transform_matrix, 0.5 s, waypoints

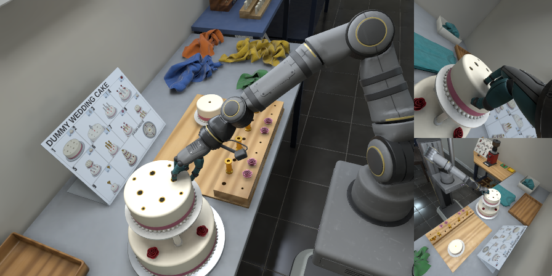R 514 156 261, 23 24 -94, 63 70 34, 17, tips 13 19 104, 13 61 105, 6 38 53. Base. Camera 183 552 902, 37 -60 -71, -90 -42 -11
matrix: -0.742 0.628 0.234 0.514 0.671 0.702 0.241 0.156 -0.013 0.336 -0.942 0.261; gripper: 0.017; thumb: 0.013 0.019 0.104; index: 0.013 0.061 0.105; middle: 0.006 0.038 0.053
base: 0.000 0.000 0.000

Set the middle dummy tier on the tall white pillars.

matrix: -0.754 0.616 0.228 0.515 0.657 0.703 0.271 0.156 0.007 0.354 -0.935 0.249; gripper: 0.002; thumb: 0.015 0.037 0.100; index: 0.015 0.044 0.101
